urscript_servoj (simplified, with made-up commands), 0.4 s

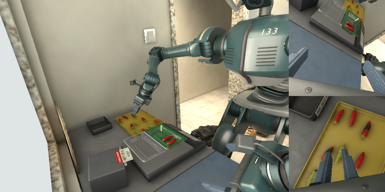R joints 78 70 -98 119 -134 86 109, 435 -385 81, 32 -42 -85, -80 -61 0, 20. L joints 43 44 -41 86 112 -76 131, 485 147 131, -5 -85 -52, -94 -14 32, 110. Torso joints 329. Base. Camera 780 341 438, -47 -82 -32, -84 52 -12
right: servoj([1.3642, 1.2137, -1.7017, 2.0799, -2.3333, 1.4931, 1.9055])
right: rq_move(209)
left: servoj([0.7500, 0.7746, -0.7123, 1.5068, 1.9549, -1.3315, 2.2870])
left: rq_move(0)
set_torso([0.329])
set_base([0.000, 0.000, 0.0000])

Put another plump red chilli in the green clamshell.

right: servoj([1.3458, 1.2657, -1.7231, 1.9004, -2.3056, 1.4567, 1.9876])
left: servoj([0.7514, 0.7751, -0.7122, 1.5075, 1.9552, -1.3322, 2.2885])
